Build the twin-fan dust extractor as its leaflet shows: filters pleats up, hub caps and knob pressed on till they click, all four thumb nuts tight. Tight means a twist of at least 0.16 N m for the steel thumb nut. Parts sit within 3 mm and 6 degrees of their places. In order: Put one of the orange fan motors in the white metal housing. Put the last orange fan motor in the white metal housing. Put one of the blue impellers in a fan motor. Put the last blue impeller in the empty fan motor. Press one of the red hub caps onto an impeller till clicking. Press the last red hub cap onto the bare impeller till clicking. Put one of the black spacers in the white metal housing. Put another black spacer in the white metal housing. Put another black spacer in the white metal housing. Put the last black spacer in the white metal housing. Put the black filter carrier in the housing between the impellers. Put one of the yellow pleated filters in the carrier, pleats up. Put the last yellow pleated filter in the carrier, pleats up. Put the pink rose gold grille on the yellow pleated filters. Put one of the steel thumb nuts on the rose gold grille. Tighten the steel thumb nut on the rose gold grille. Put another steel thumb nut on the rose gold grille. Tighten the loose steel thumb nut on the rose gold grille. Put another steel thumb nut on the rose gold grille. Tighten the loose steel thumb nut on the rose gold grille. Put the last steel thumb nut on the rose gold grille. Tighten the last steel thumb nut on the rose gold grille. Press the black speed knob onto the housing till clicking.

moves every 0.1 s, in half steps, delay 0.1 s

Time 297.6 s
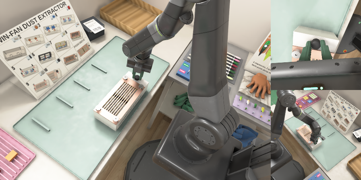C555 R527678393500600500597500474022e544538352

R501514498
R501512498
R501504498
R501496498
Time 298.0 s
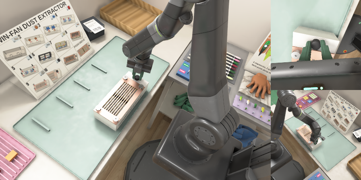C555 R527679393500600500597500474022e543538353

R501492498
R501490498
hold
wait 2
R501492498
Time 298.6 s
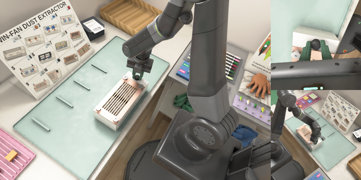C555 R527678393500600499597500474022e544538353

R501494498500500500517
hold
R501494498
hold
hold
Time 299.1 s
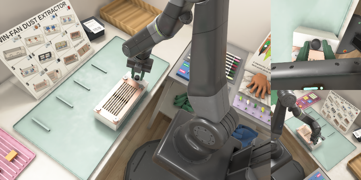C555 R527678393500600499597500474040e544538353

hold
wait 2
R503478497
R504454495
R512428491
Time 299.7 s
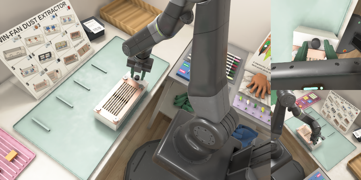C555 R527676393500600499597499474039e545537351

R522410487500500500540
R538406475
R553414466
R558434463
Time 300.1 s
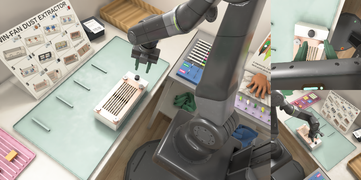C555 R532658390500600500597500474039e559528338

R558456463
R549474469
R538486477
R521494488
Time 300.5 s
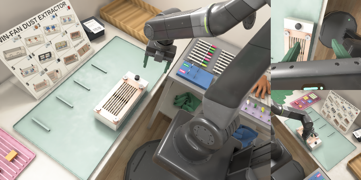C555 R544647382500600500597500474079e573523324

hold
hold
R498500499
hold
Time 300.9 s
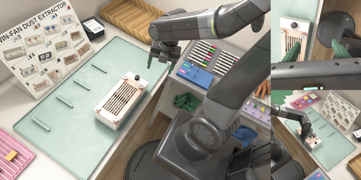C555 R546647381500600499597500474079e575523322

hold
hold
hold
hold
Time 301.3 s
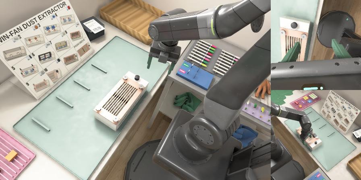C555 R546647381500600499597500474079e575523322

hold
hold
hold
hold
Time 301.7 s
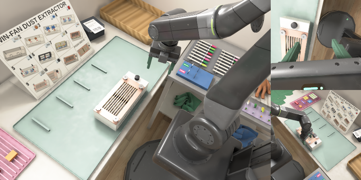C555 R546647381500600499597500474079e575523322

done
